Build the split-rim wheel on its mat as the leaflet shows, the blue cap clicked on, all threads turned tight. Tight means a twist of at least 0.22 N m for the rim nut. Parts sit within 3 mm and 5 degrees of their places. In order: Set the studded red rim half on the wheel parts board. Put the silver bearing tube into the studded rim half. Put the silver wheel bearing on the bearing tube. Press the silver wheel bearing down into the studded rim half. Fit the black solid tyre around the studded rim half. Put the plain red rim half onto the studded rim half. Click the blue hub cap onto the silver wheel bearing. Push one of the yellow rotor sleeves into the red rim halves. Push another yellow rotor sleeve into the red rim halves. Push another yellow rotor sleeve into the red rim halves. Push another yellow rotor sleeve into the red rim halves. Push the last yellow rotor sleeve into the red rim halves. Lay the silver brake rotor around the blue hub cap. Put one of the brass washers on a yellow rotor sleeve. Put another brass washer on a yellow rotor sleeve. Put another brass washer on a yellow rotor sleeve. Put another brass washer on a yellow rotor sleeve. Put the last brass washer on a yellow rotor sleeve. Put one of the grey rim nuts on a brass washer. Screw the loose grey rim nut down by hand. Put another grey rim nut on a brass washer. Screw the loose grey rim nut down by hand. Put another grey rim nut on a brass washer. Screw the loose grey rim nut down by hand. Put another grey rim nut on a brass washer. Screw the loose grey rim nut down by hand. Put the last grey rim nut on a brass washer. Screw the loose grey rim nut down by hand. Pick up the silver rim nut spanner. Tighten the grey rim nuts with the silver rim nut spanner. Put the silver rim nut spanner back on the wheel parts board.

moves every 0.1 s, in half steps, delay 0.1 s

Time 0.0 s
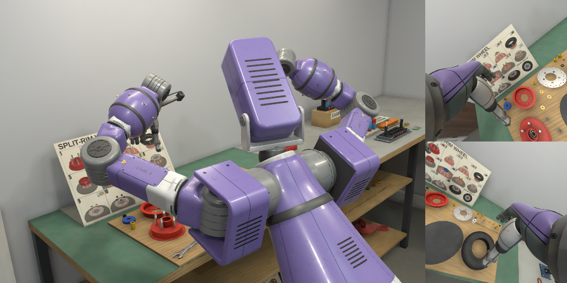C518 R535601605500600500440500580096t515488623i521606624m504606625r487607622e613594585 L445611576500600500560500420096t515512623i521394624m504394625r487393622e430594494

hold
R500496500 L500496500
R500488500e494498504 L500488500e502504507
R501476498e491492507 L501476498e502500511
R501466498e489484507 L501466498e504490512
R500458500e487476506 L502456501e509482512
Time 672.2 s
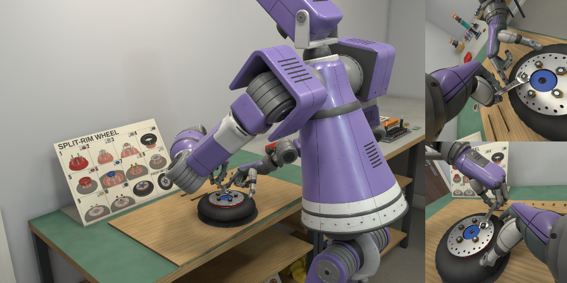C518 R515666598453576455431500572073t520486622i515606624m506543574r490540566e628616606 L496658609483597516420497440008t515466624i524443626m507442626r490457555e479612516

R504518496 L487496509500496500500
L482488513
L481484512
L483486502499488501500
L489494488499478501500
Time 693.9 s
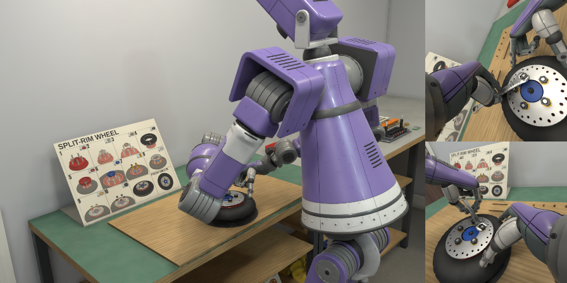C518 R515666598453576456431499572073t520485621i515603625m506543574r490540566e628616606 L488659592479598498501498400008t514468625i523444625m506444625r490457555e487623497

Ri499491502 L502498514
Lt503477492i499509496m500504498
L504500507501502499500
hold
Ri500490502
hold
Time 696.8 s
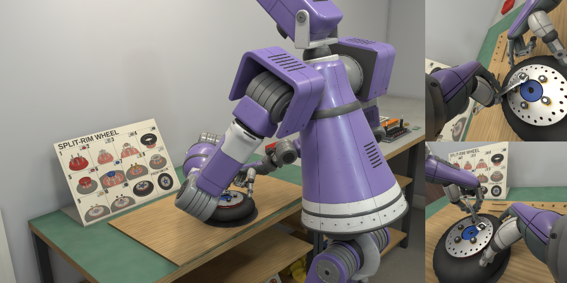C518 R515666598452576456431499573072t521485621i515603624m506543574r490540566e628616606 L488659594479598500496499400008t514468625i524445625m505445625r490457555e486622497

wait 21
Ri501489502
hold
hold
hold
hold
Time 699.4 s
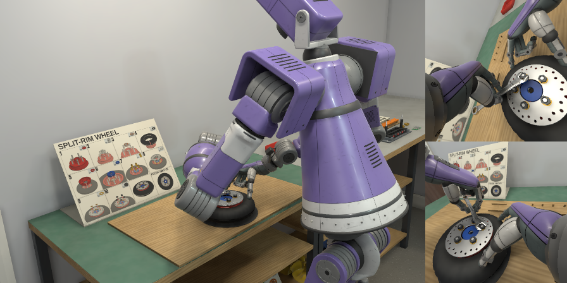C518 R515666598452576456431499573072t521486622i516603624m506543574r490540566e628616606 L488659594479598500496499400008t514468625i524444625m505444625r490457555e486622497

hold
hold
Ri500488503
hold
hold
hold
hold
hold
Ri499489502 Lt504476491i498509496m501502500
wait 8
Ri500489503
hold
Lt505475491
hold
hold
Ri501488502
hold
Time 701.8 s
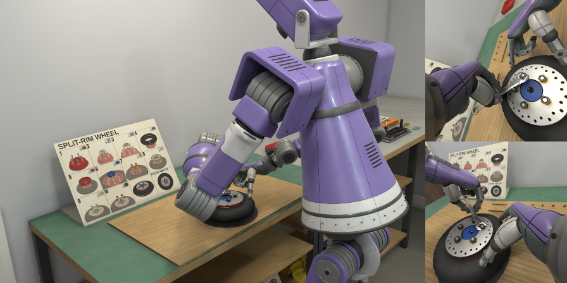C518 R515666598452576456431499573072t521486622i515602625m506543574r490540566e628616605 L488659594479598500496499400008t515468625i524444625m507444626r490457555e485622497

hold
Ri500489503
hold
hold
hold
hold
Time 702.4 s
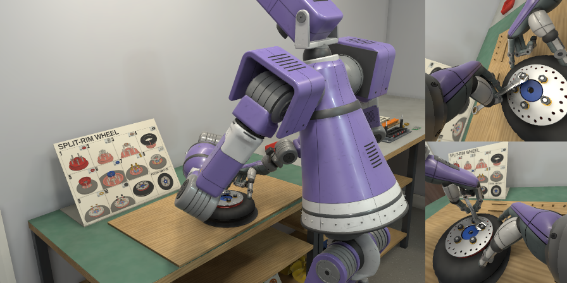C518 R515666598452576456431499573072t521486622i516603625m506543574r490540566e628616605 L488659594479598500496499400008t515468625i524444625m506444625r490457555e485622497

hold
Lm499503498
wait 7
R502518493 L503498506500500500500
R502520490 L503498503500496500500
R503522489 L503498503501494499500
R503524486 L503500503501494499500
L501500501501496499500
Ri499488503 L501498501501496499500
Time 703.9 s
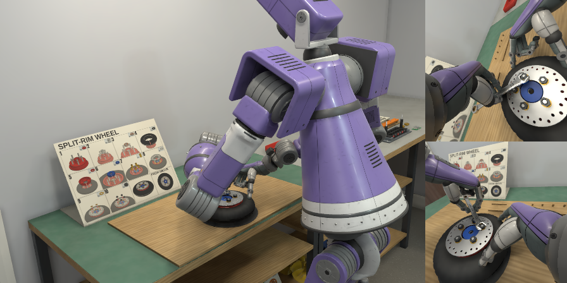C518 R515666598452576456432498573072t521486622i515604624m506543574r490540566e629616605 L488659593479598499500499400008t515467625i524444625m506443625r490457555e486623497

L503498500500494500500
L503498500500494500500
L501498499500494500500
Ri500487503 L500498500501494499500
L497496500t506477491i497511496m500506498
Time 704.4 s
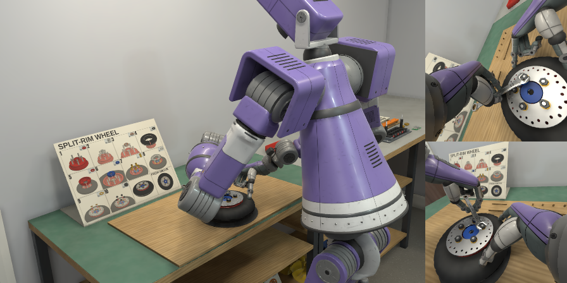C518 R515666598452576456431499573072t521487622i515604624m506543574r490540566e629616605 L488658593479598498506499400008t514465624i524443625m506441626r490457555e488624497

L496494498500498500500
L493490498
L492488497500498500500t505478491m499508497
L489486494500496500500
L488488487500494500500
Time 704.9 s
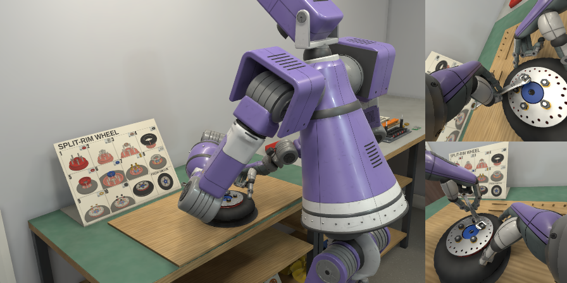C518 R515666598452576456431499573072t521487622i515604624m506543574r490540566e629616605 L487657592479598497508499400008t516465624i524442626m506441626r490457555e487623497

L484492474500486500500
L479500457500478500500e500500465
L475502441500470500500e502500452
L470500432500466500500
L471500434500466500500
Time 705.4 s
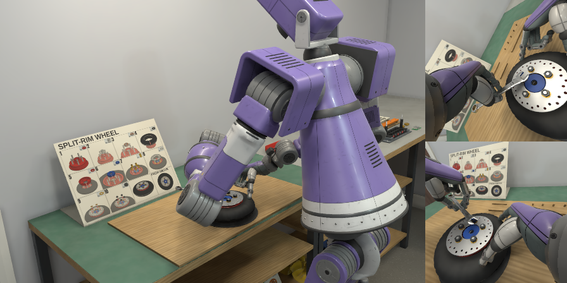C518 R515666598452576456431499573072t521487622i515604624m506543574r490540566e629616605 L482655581480598494526499403008t516464624i524441626m506441626r490457555e487623487

L473502441500468500500t503479492i498514495
L480508458500476500500
L488510475499486501500
L493508490
Ri499487503
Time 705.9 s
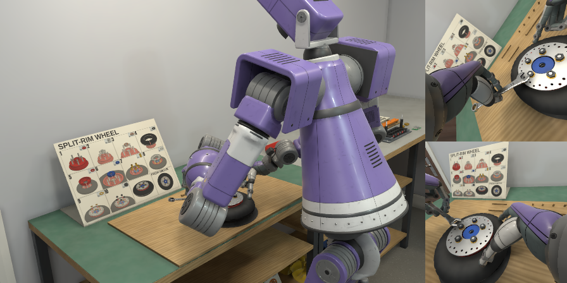C518 R515666598452576456431499573072t521487622i515604624m506543574r490540566e629616605 L477656570481598490545500411008t516464624i525442626m506441626r490457555e489624479

hold
L500500500
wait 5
Ri500487503
hold
Lt502479492m500509496
hold
hold
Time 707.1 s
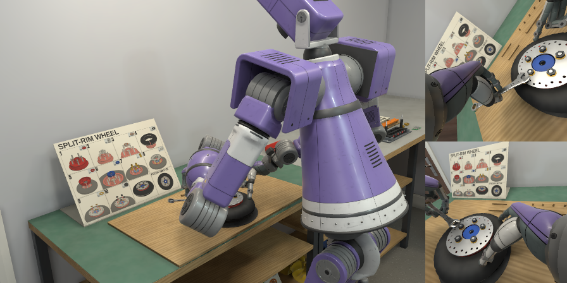C518 R515666598452576456431499572072t521487622i515604624m506543574r490540566e629616605 L477657569481598489545499411008t515465624i524442626m506441626r490457555e489624479

hold
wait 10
Lt504479492
hold
hold
hold
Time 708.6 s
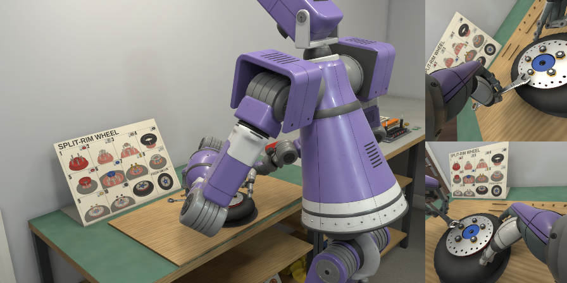C518 R515666598452576456431499572072t521487622i515604624m506543574r490540566e629616605 L477657569481598489545499411008t515465624i524442626m506441626r490457555e489624479

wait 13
Lt504480492i497513494m500510495
hold
hold
hold
Li497512496m498508496
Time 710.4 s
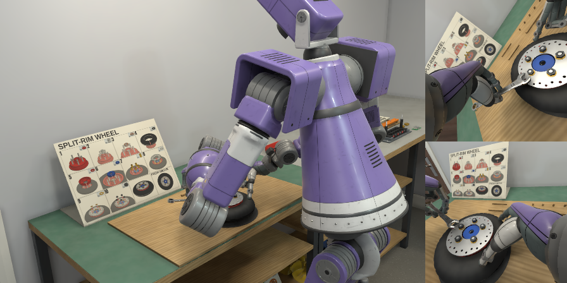C518 R515666598452576456431499572072t521487622i515604624m506543574r490540566e629616605 L477657569481598489545499411008t515466624i524443625m507442626r490457555e489624479

hold
hold
hold
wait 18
Lt502480492i497513494m500508496
hold
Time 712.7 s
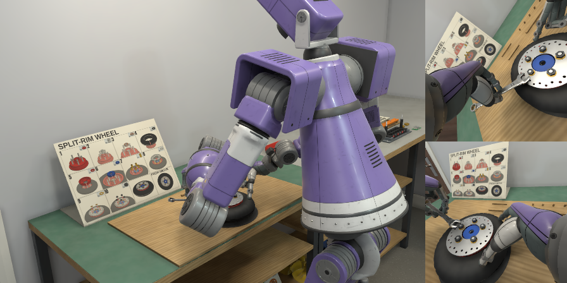C518 R515666598452576456431499572072t521487622i515604624m506543574r490540566e629616605 L477657569481598489545499411008t515465624i524442626m506442625r490457555e489624479

hold
Lt503479492i499512495
hold
hold
hold
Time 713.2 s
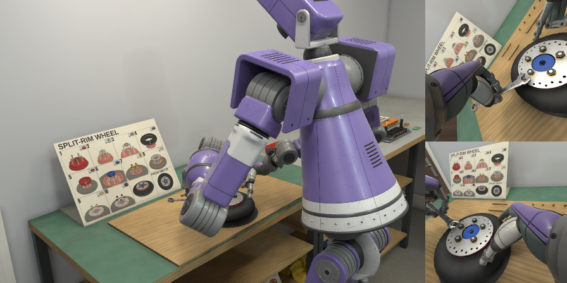C518 R515666598452576456431499572072t521487622i515604624m506543574r490540566e629616605 L477657569481598489545499411008t515466624i524443625m506442625r490457555e489624479

hold
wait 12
R502524493 L500502500501498499500
R502524496 L501504501503496500500
L503504503503494500500
Rt492506501 L503504503503496500500
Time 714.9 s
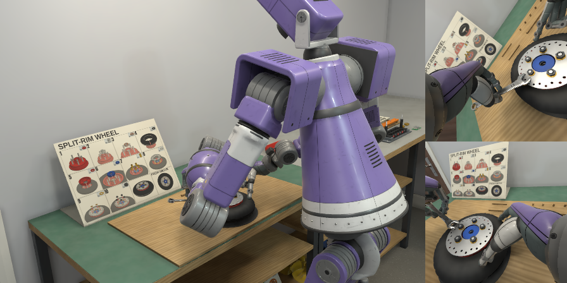C518 R515667598452576456431499572072t521486622i516604624m506543574r490540566e628616605 L478657570481598490547500412008t514466624i524443625m506442625r490457555e490624479

L501502504
R502522493 L503502506
L503502506t505479492
L501502504
Ri498488502
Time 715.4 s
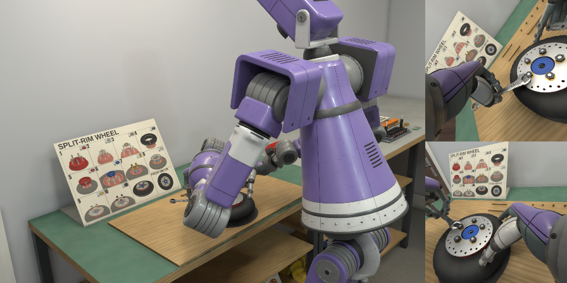C518 R515667598452576456431498573072t521486622i516603624m506543574r490540566e628616605 L479658571481598491548501412008t515466624i524443625m506442625r490457555e491625480

L501500501
hold
Ri499488503 L503502500
L501502501
hold
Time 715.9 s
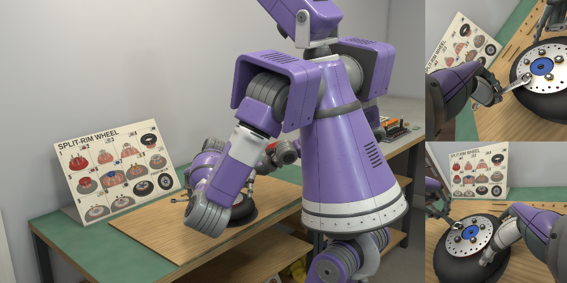C518 R515667598452576456431498572072t521486621i515603624m506543574r490540566e628616605 L479658571481598491548501412008t515466624i524443625m506442625r490457555e492625480

hold
L499502501
hold
hold
L499500501
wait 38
Lt503479492i497511496
hold
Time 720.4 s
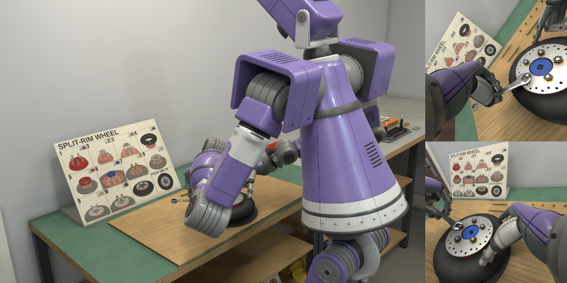C518 R515667598452576456431498572072t521486622i515603624m506543574r490540566e628616605 L479658571481598491548501412008t515466624i524443625m506442625r490457555e492625480

hold
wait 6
L499500501500498500500
hold
hold
hold
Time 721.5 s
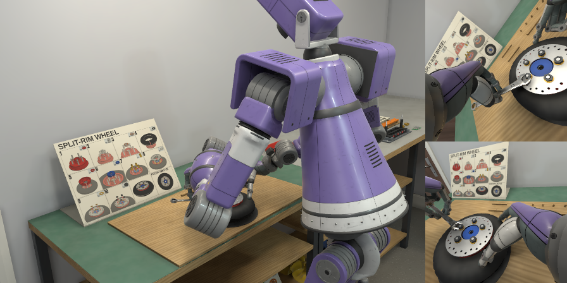C518 R515667598452576456431498572072t521486622i515603624m506543574r490540566e628616605 L479658571481598491549501413008t514466624i523443625m506442625r490457555e492626481

hold
hold
hold
hold
hold
hold
hold
hold
hold
hold
hold
hold
hold
hold
hold
hold
Lm499509496
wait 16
R502522496 L501502501
L504504504
R502522496 L507504507
L505504509
L504502507500502500500
L500502506500506500500
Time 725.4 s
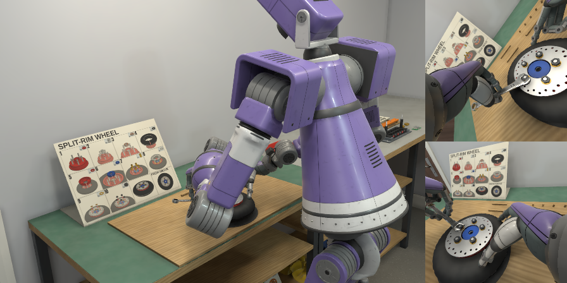C518 R515667598452576456431498572072t521485621i515603625m506543574r490540566e628616605 L481659572481598491549501413008t514466624i523443625m506442625r490457555e493626482

L494500508500514500500
L492500512500522500500
L492500518500528500500
L492502521501530499500
L492500521501532499500
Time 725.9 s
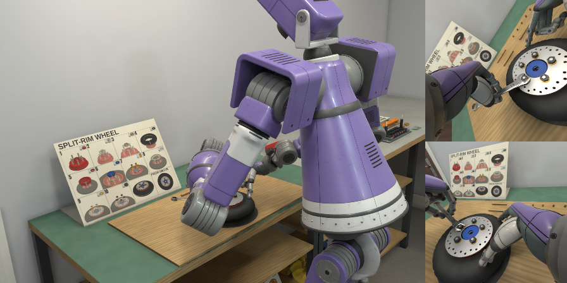C518 R515667598452576456431498572072t521485621i515602625m506543574r490540566e628616605 L480658576480598494532501405008t514466624i523443625m506442625r490457555e488623482

L494500520500532500500
L496500522500532500500
L496502522500532500500t504479492i499510496
L496500520501526499500
L499500517501520499500
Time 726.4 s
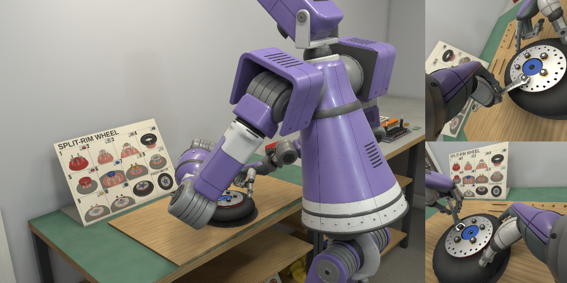C518 R515667598452576456431498573072t521485621i515602625m506543574r490540566e628616605 L479659580479598500504501400008t515467624i523444625m506443625r490457555e481618483

L500500511501512499500
hold
hold
L500500506500500500500
hold
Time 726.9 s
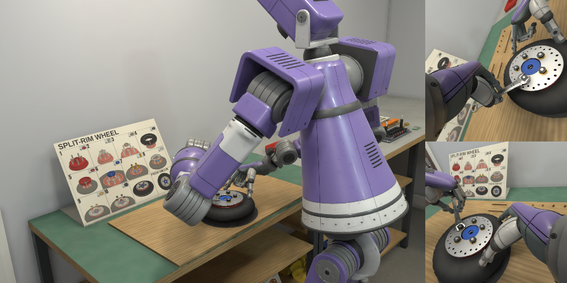C518 R515667598452576456431498573072t521485621i515602625m506543574r490540566e628616605 L479659582480598502497501400008t515467624i524444625m506443625r490457555e480618483

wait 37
Lt503477492i498508497m500507497
hold
hold
hold
hold
hold
hold
hold
hold
hold
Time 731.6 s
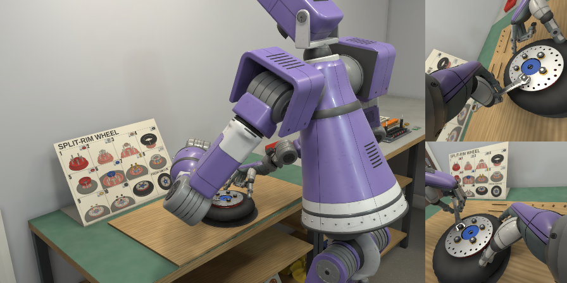C518 R515666598452576456431498572072t521485621i515603624m506543574r490540566e628616605 L479659582479598502497501400008t515467624i523444625m506443625r490457555e480618483

Ri498489502
hold
hold
hold
hold
Ri499489502
hold
hold
hold
hold
hold
Ri500489503
hold
hold
hold
R502522496
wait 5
Ri499489502
hold
hold
hold
hold
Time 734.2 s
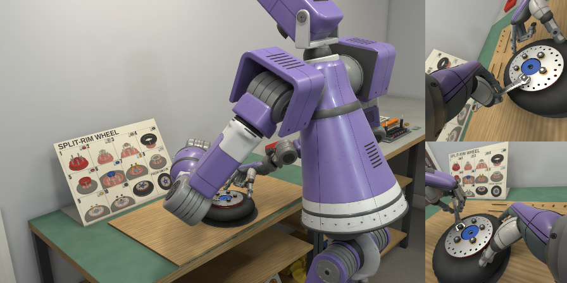C518 R515667598452576456431498572073t521485621i515602624m506543574r490540566e628616605 L479659582479598502497501400008t515467624i523444625m506443625r490457555e480618483

hold
hold
hold
hold
Ri498489502
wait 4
R503522497 L500500511500514500500
R501522499 L501500518500524500500
L501500518501518499500
L502500511501508499500
Ri500490502
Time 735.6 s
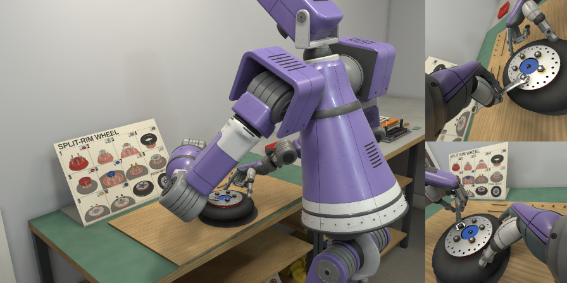C518 R514667599452576457431498573072t521485621i514601624m506543574r490540566e628616605 L478658584480598504485501401008t515467625i523444625m506444625r490457555e478616485

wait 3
Ri500490503
Lt503476491i499507497m499506497
hold
hold
R502522496 L504500504501498499500
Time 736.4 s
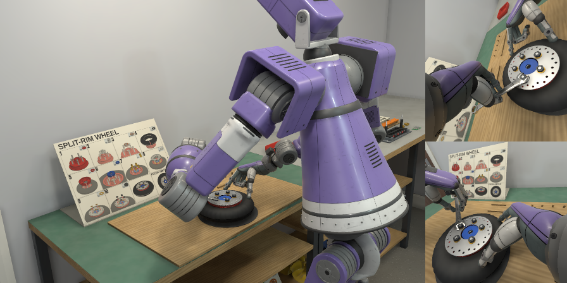C518 R515667599451576457432498573072t522486622i515602625m506543574r490540566e628616605 L478658584479598504485501401008t514467625i523444625m506444625r490457555e478615485

R500522497i500490502 L503500503501496499500
L503500503500494500500
L503500503500494500500
L500500503499494499500
L499500501500494497500
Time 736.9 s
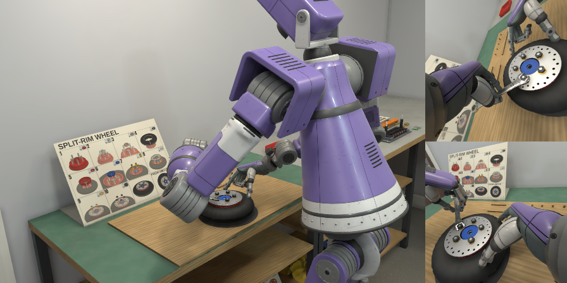C518 R514667599451576457432498573072t522485621i516601625m506543574r490540566e628616605 L478658584479598503490501401008t514466624i524443625m506443625r490457555e479616485

L499500501501494499500
L499500501500494500500
L499500501500492500500
Ri499490502 L497500500500492500500
L493498498500494500500
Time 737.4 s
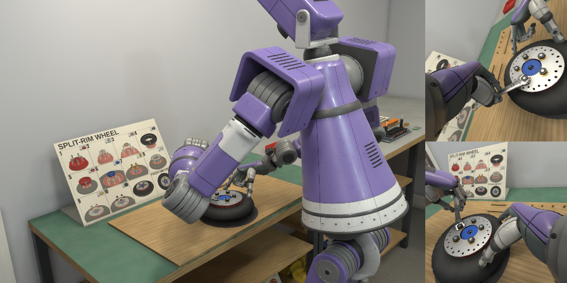C518 R514667599451576457431498573072t522485621i516601625m506543574r490540566e628616605 L478658583480598502495501400008t514466624i524443625m506442626r490457555e480617484

L487498498500496500500m500509495
L480496496
Ri498490502 L479494498500496500500
L497488497500492500500
L524488497500486500500
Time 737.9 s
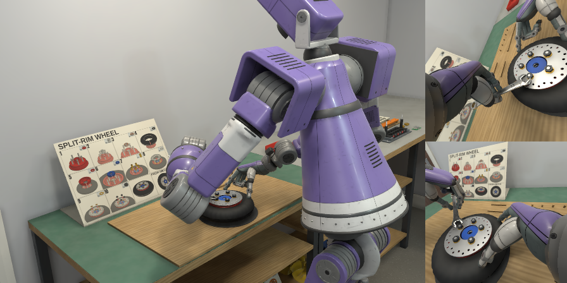C518 R514667599452576457431498573072t521485621i515601625m506543574r490540566e628616606 L475656582479598502499502400008t514465624i524443625m506441625r490457555e479617484

L551492496500478500500
L562498497500474500500
L552506498500478500500e532528514
L533510500499486499500e521518511
L514508501e511508506
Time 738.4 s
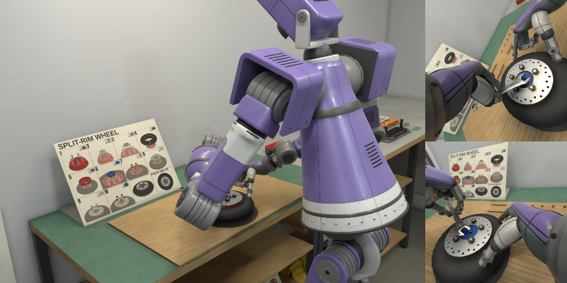C518 R514667599451576457431498573072t521485621i515601625m506543574r490540566e628616606 L488656581480598498517502402008t514465624i524442625m506441625r490457555e487623486

hold
L499502501500500500500t504479492i498510497
hold
hold
hold
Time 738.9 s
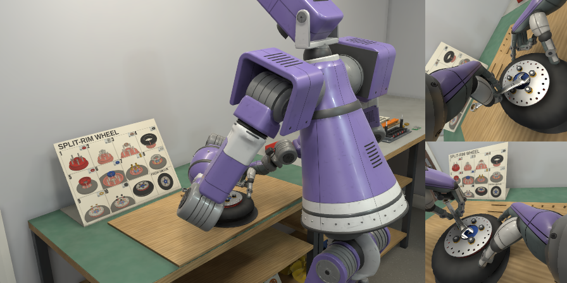C518 R514667599452576457431498573072t521485621i515601625m506543574r490540566e628616606 L489657581480598498518502402008t515465624i524442626m506442625r490457555e487624486

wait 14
Lt502479492i498511496m499509497
hold
hold
hold
hold
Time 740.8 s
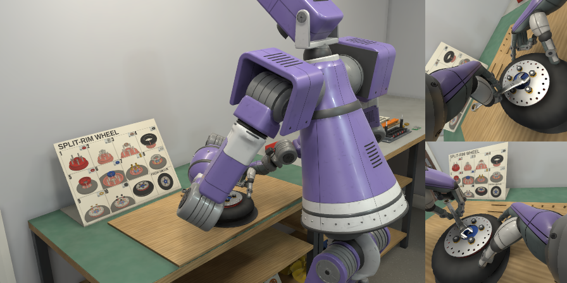C518 R514667599452576457431498573072t521485621i515601625m506543574r490540566e628616606 L489657581480598498518502402008t515465624i524442626m506441626r490457555e487624486

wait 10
Lt503480492i498512495m500510495
hold
hold
hold
hold
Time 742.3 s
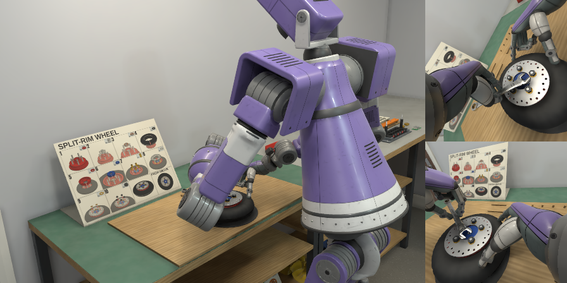C518 R514667599452576457431498573072t521485621i515601625m506543574r490540566e628616606 L489657581480598498518502402008t515465624i524443625m507442625r490457555e487624486

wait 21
Lt504479492i497510496
hold
hold
hold
hold
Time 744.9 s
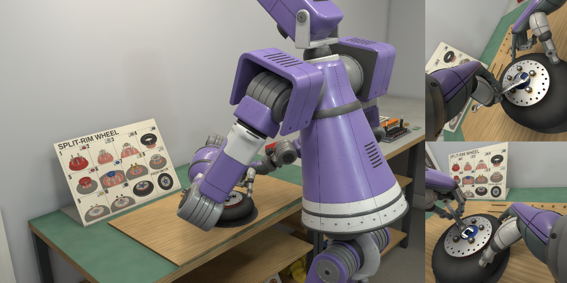C518 R514667599452576457431498573072t521485621i515601625m506543574r490540566e628616606 L489657581480598498518502402008t516465624i523442625m507442625r490457555e487624486

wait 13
Lt502479492i499511496
hold
hold
hold
hold
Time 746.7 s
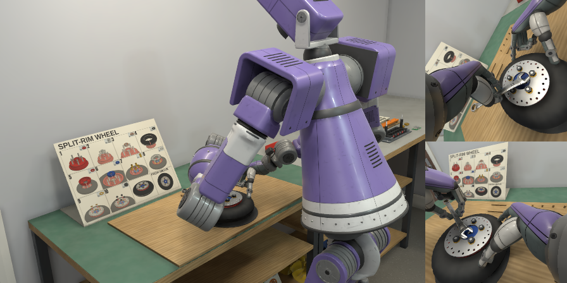C518 R514667599452576457431498573072t521485621i515601625m506543574r490540566e628616606 L489657581480598498518502402008t515465624i524442625m507442625r490457555e487624486

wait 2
R502522496 L500502500499502499500
R501522499 L501502499499504499500
L501502499499504499500
L503502500499504499500
L503502500497504497500
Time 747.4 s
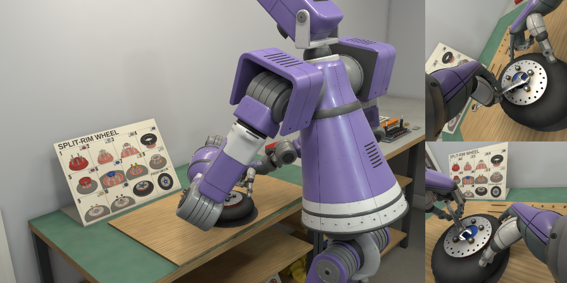C518 R514667600452576456431498572072t521485621i515600625m506543574r490540566e628616606 L489657581481598498515500401008t515465624i524442625m507442625r490457555e487623486

L503502500497504497500
L501502501
L503502503
L503502503
L503502503
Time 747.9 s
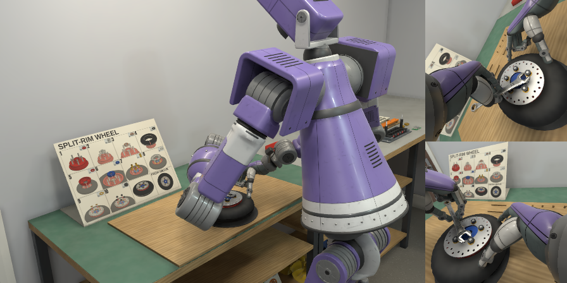C518 R514667600452576456431498572072t521485621i516600625m506543574r490540566e628616606 L490657581482598497513499401008t515465624i524442625m507442625r490457555e487623487

L503502503
L506502503
hold
L506502500
L507502502
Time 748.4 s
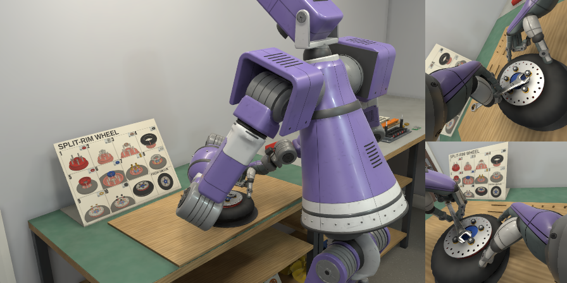C518 R514667600452576456431498572072t521484621i516600625m506543574r490540566e628616606 L491657581481598497514499401008t514465624i524442625m507442625r490457555e487623487

hold
L507502505
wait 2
Ri498492501
hold
Lt505479492
R502522496i497491502
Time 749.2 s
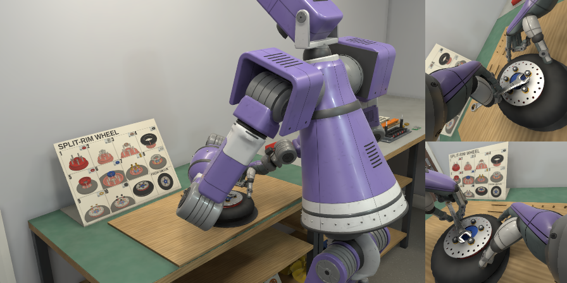C518 R514667600452576456431498572072t521484621i516600625m506543574r490540566e628616606 L491657581481598497514499401008t514465624i524442625m507442625r490457555e487624487

hold
hold
hold
Ri498492501
hold
Ri498493501
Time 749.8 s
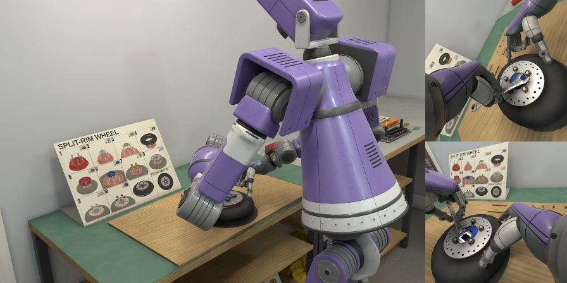C518 R514666600452576456431498572072t520484621i515600625m506543574r490540566e628616606 L491657581481598497514499401008t514465624i524442625m507442625r490457555e487624487

hold
hold
Ri498492501
Lt506479492
Ri498491502
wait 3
